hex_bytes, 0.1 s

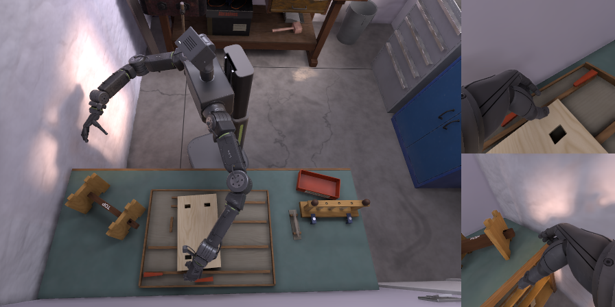R -633 1144 619, 36 61 -70, -89 0 -46, 81, tips 13 -10 103, 18 89 104, 3 90 105, -11 90 102, -23 87 86. L -141 1214 5, -42 90 14, 12 -10 99, 15, tips 13 -20 105, 13 -60 105, 5 -36 62, -8 -34 55, -18 -33 51. Base. Camera 1306, 4 90 43, 100 -5 0

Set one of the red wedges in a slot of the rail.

8008008008008008000008008008008008008008008008008008008008008008006EF7A081385D791791EF48007E0800801826801800800800800800800800800800800800800
